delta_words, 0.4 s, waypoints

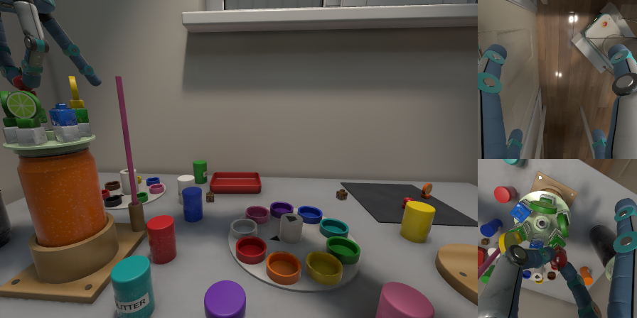R -254 -21 274, 0 100 0, -92 0 40, 11, tips 0 -12 122, 79 0 121, 0 12 122, -85 0 117. L -406 -106 -40, 0 100 0, 74 0 67, 126, tips 0 73 123, 73 0 123, 0 -73 123, -73 0 123. Base. Head -42 16. Camera 234, 0 28 96, 100 0 0

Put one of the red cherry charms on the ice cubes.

R right 2 down 6 tipnear 1 tipright 1 close 11t500519488i501500499m500473481r500500500 L right 0 B500500500
